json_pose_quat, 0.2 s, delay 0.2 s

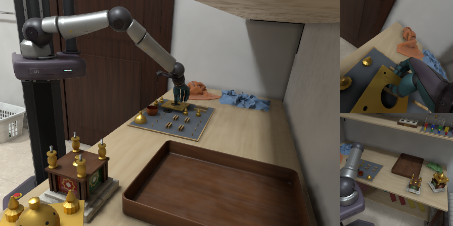R 210 651 31, -1 3 -100, -62 78 3, 32, tips 17 23 124, 21 70 125, 4 69 126, -12 95 122, -27 66 109. Camera 1263 -113 472, -77 52 -37, 53 84 8
{"arm": {"position": [0.210, 0.651, 0.031], "rotation": [0.000, -0.328, 0.945, 0.017], "gripper": 0.032, "thumb": [0.017, 0.023, 0.124], "index": [0.021, 0.070, 0.125], "middle": [0.004, 0.069, 0.126], "ring": [-0.012, 0.095, 0.122], "little": [-0.027, 0.066, 0.109]}}

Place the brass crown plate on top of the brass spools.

{"arm": {"position": [0.211, 0.651, 0.031], "rotation": [0.000, -0.328, 0.945, 0.016], "gripper": 0.091, "thumb": [0.015, -0.014, 0.121], "index": [0.021, 0.108, 0.122], "middle": [0.004, 0.103, 0.124], "ring": [-0.012, 0.125, 0.109], "little": [-0.028, 0.096, 0.106]}}
